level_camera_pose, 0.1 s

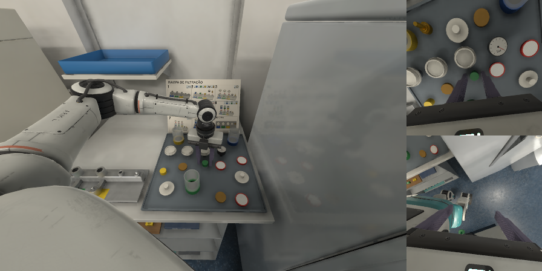R 255 194 -135, 0 100 0, 85 0 -52, 128. L 8 483 390, 0 100 0, 98 0 -20, 41. Base. Head 31 40. Camera 1373, 0 64 77, 100 0 0
R564548216500600500585500448128 L502621348500600500598500480041 B500500500 E500500

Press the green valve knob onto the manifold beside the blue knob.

L502622348500600500598500480041
